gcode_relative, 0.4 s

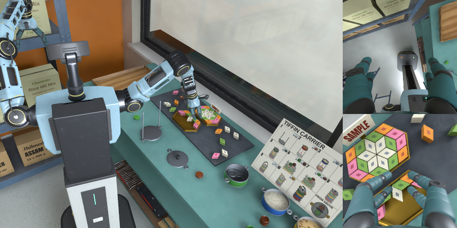R 168 -661 68, -14 -32 -94, -92 40 0, 31, tips 19 -24 131, 19 24 131, -19 24 131, -19 -25 131. L 511 164 438, 0 0 -100, 0 -100 0, 112, tips 19 66 131, 19 -66 131, -19 -66 131, -19 66 131. Base. Camera -946 9 1083, 71 -32 -62, -35 -93 8

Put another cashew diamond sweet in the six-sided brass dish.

T1 G91 G1 X-58.5 Y-52.3 Z5.0 A-1.4 B0.5 C-10.4 S31.4
